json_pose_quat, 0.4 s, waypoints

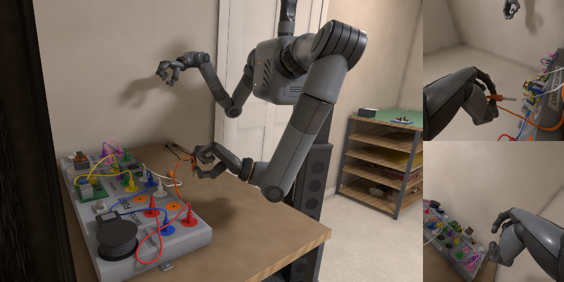R 530 -103 334, 38 40 -83, 61 57 55, 9, tips 17 29 108, 26 64 109, 6 44 75, -13 40 67. L 446 376 142, 94 -2 -34, -29 48 -83, 0, tips 15 -34 107, 25 -55 109, 6 -45 63, -14 -43 56. Base. Camera 498 1038 408, -15 -95 -28, -99 15 4
{"right": {"position": [0.530, -0.103, 0.334], "rotation": [0.101, 0.378, 0.880, 0.270], "gripper": 0.009, "thumb": [0.017, 0.029, 0.108], "index": [0.026, 0.064, 0.109], "middle": [0.006, 0.044, 0.075], "ring": [-0.013, 0.040, 0.067]}, "left": {"position": [0.446, 0.376, 0.142], "rotation": [0.489, -0.414, 0.708, -0.298], "gripper": 0.000, "thumb": [0.015, -0.034, 0.107], "index": [0.025, -0.055, 0.109], "middle": [0.006, -0.045, 0.063], "ring": [-0.014, -0.043, 0.056]}, "base": [0.000, 0.000, 0.000]}

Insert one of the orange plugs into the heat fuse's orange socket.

{"right": {"position": [0.530, -0.103, 0.335], "index": [0.025, 0.064, 0.109]}, "left": {"position": [0.518, 0.384, 0.154], "rotation": [0.535, -0.369, 0.743, -0.159], "thumb": [0.020, -0.052, 0.098], "index": [0.024, -0.039, 0.098], "middle": [0.006, -0.045, 0.064]}}
